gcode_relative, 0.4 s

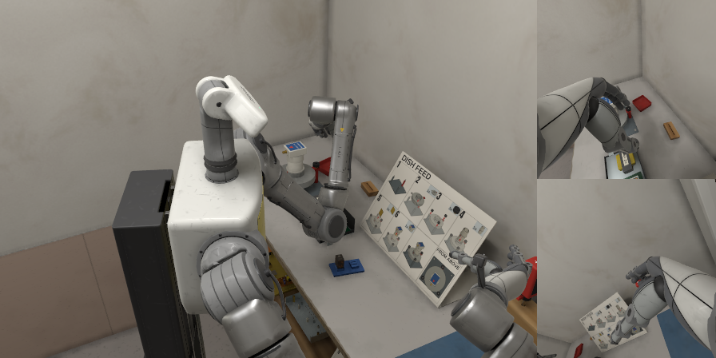R 578 -106 436, -7 97 -24, 99 4 -12, 104, tips 9 -10 133, 25 112 135, 7 113 135, -11 113 131. L 373 637 298, 40 16 -90, 36 -93 -1, 68, tips 12 -9 134, 25 -93 135, 7 -93 136, -11 -43 71. Base. Camera 145 -897 1165, 0 83 -55, 100 -3 -4

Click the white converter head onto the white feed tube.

T2 G91 G1 X0.1 Y1.6 Z-0.7 A0.0 B0.0 C0.0 S67.8
